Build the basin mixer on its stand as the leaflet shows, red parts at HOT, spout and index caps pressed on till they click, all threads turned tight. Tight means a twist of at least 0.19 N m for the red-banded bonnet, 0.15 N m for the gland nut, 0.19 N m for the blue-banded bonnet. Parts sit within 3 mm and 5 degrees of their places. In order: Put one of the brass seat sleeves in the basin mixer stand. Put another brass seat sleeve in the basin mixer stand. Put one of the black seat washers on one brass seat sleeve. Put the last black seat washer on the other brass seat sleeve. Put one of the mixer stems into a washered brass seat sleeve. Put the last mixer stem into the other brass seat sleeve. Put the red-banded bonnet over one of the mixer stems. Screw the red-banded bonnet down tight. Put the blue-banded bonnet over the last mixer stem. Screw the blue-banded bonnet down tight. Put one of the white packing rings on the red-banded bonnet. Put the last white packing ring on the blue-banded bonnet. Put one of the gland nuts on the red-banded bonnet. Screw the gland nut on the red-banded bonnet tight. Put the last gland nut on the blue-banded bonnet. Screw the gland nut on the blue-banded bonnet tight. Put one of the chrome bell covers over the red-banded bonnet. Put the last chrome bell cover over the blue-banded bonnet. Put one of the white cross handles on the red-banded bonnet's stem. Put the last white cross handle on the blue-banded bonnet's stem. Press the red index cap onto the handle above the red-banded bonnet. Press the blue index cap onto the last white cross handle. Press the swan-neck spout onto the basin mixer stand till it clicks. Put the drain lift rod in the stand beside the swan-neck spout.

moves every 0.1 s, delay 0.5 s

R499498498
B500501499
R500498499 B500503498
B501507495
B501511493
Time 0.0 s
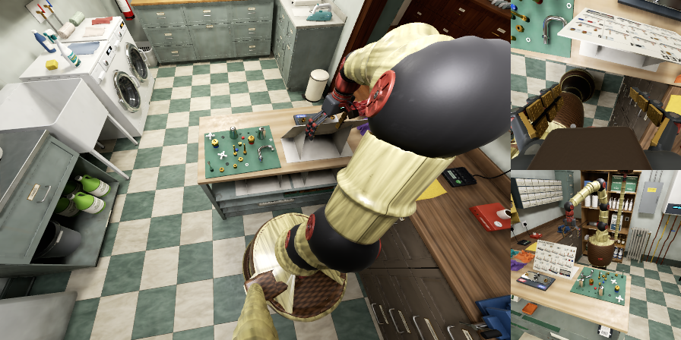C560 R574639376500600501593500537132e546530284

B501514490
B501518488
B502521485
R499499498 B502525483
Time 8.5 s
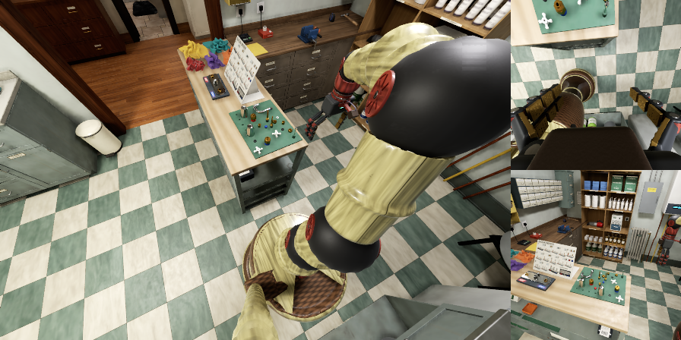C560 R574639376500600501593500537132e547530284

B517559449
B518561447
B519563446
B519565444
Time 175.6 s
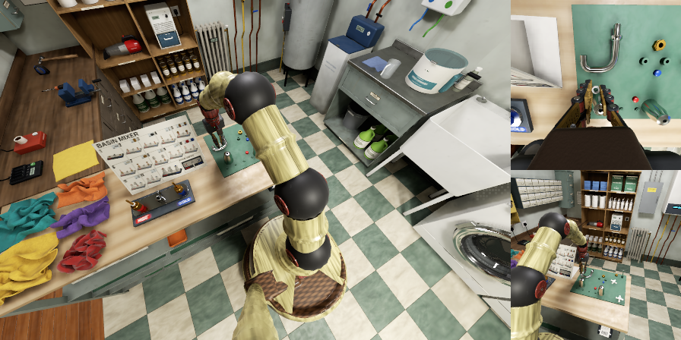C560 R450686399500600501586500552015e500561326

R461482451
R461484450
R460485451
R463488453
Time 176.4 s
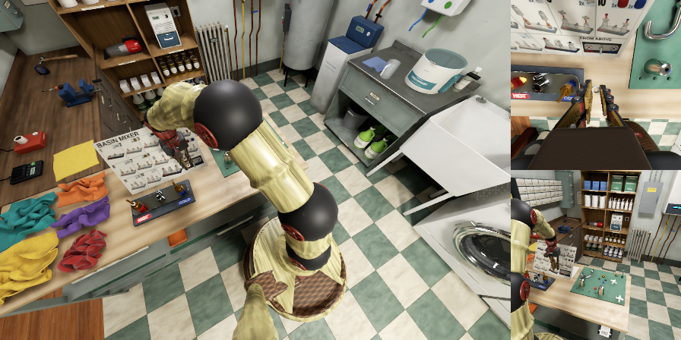C560 R418671356500600501586500552015e492550301

hold
hold
hold
R501507499
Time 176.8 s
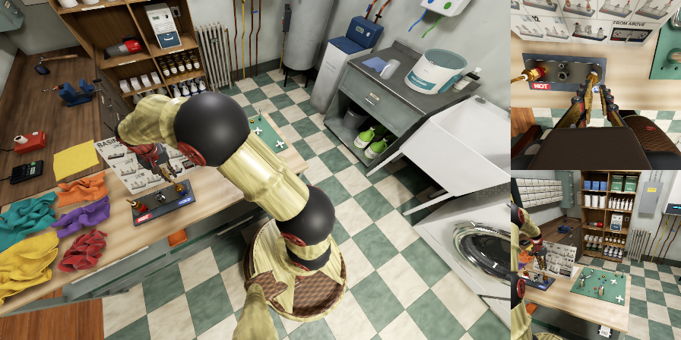C560 R406668340500600501586500552015e487549294

R501514499
R501516499
R501512500
R502513499
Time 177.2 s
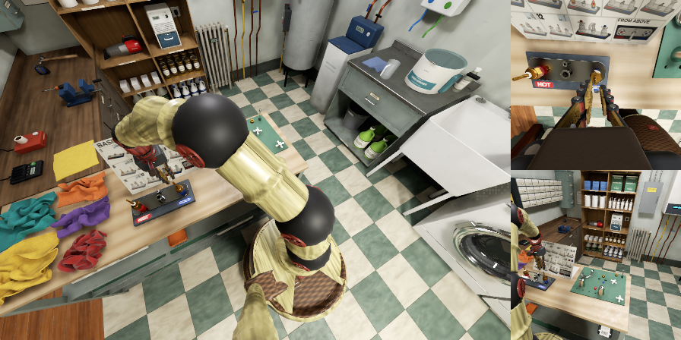C560 R405668338499600500586501552015e486549293

R502514499
R502516499
R501516500
R501516500
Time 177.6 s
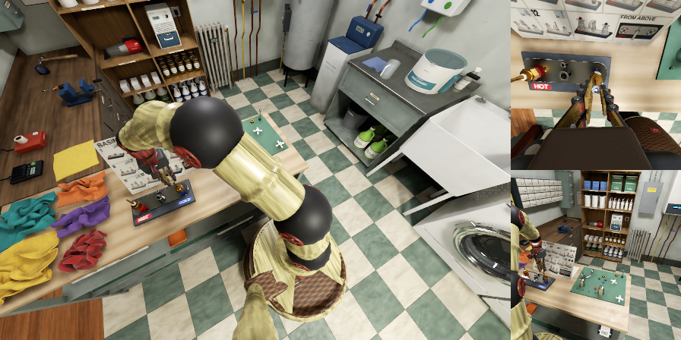C560 R404674338500600500586500552015e485551294

R502514499
R502510499
R501505499
R501501499
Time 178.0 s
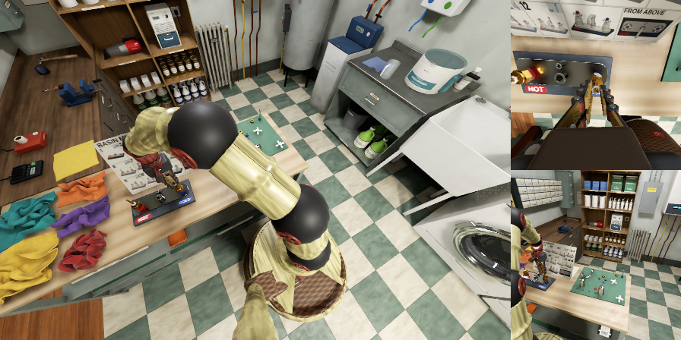C560 R405681338500600500586500552015e482554295

hold
hold
R502498499500500500514
hold
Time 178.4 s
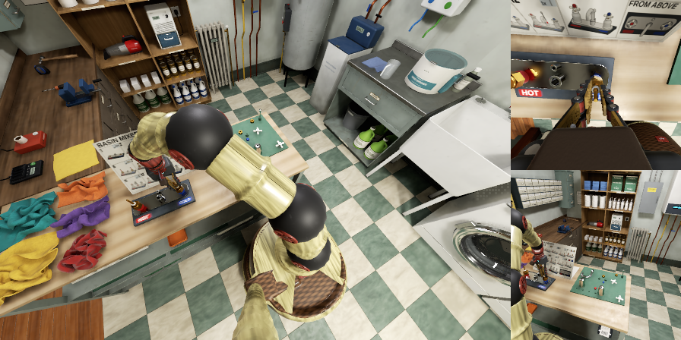C560 R405688338500600500586500552015e480557297

hold
hold
hold
hold
R501498500
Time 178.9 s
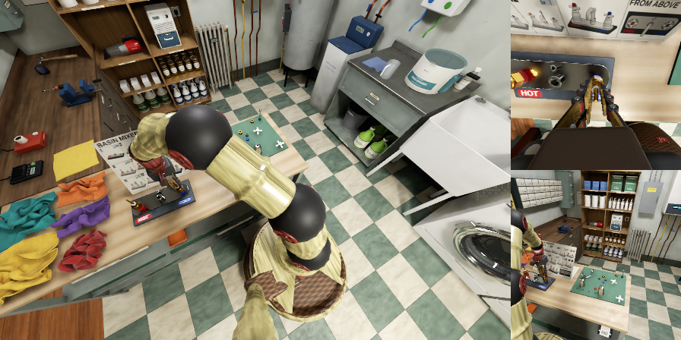C560 R405688338500600500586500552015e480557297

hold
hold
hold
R501486499
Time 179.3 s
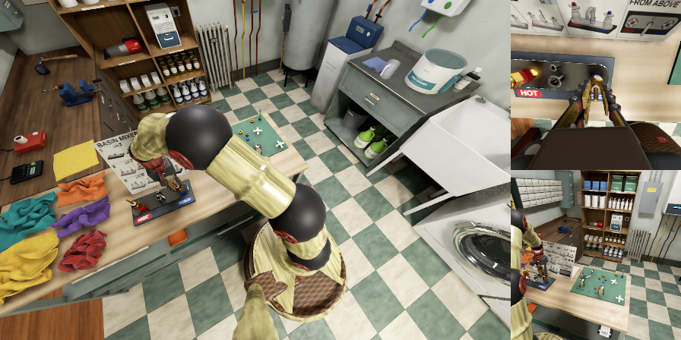C560 R405688338500600500586500552025e480557297

R501472499
R501458500
R502454500
R504462505
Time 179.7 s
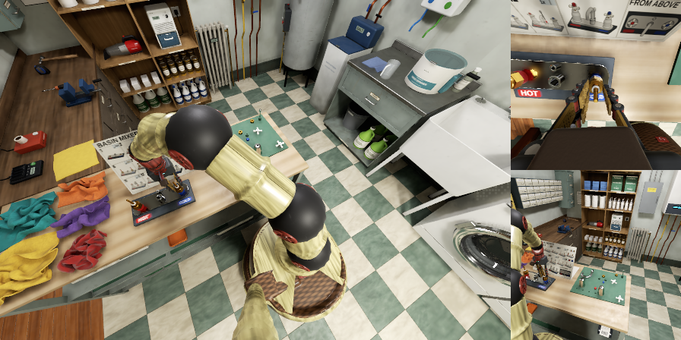C560 R405688338500600500586500552029e479557297

R509478511500499500500
R518492526500496500500
R528500540500494499500
R535505548500492499500
